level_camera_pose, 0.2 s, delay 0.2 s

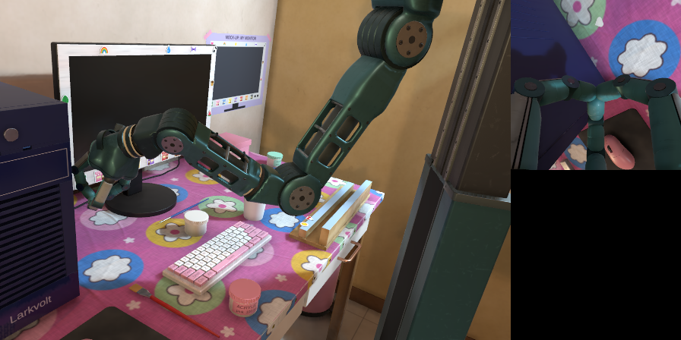R -284 369 692, -46 88 10, 86 47 -18, 0, tips 0 -8 137, 7 4 137, -7 4 137. Base. Camera 548, 4 36 93, 99 -11 0
R429592423454588510586547482000t500500500i500500500m500500500 B500500500

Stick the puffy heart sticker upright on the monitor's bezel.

R429597423454588510586547482000t500502498i496498497m504498497
